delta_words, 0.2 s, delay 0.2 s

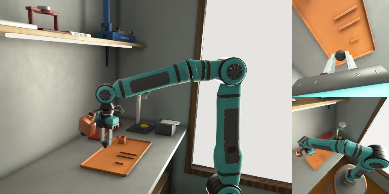R -166 403 975, 0 100 0, 86 0 -51, 30. Camera 503, 1 19 98, 100 -4 0

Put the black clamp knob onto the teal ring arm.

R right 27 up 78 away 84 tipaway 1 cw 9 close 30
